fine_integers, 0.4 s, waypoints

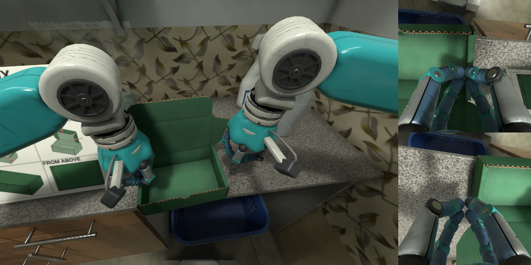R 356 -85 110, 7 9 -99, 48 87 11, 7, tips 0 -10 123, 10 0 127, 0 10 123, -10 0 123. L 318 126 88, 0 0 -100, -85 53 0, 7, tips 0 10 123, 10 0 123, 0 -10 123, -10 0 123. Base. Head 0 45. Camera 157 0 382, 71 0 -71, 0 -100 0
35578,-8517,10973,7766,29924,1640,679,0,-1002,12301,954,0,12711,0,1017,12342,-1034,0,12341,31756,12571,8807,-15179,27469,-40,672,0,992,12340,1002,0,12309,0,-1020,12317,-978,0,12313,0,0,0,10,7843

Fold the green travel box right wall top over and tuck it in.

35569,-8516,10972,7766,29920,1641,703,0,-1078,12309,950,0,12668,0,1006,12343,-1027,0,12349,31806,12412,7495,-15174,27467,-50,691,0,960,12349,1013,0,12299,0,-1018,12282,-967,0,12314,-11,1,-2,8,7842
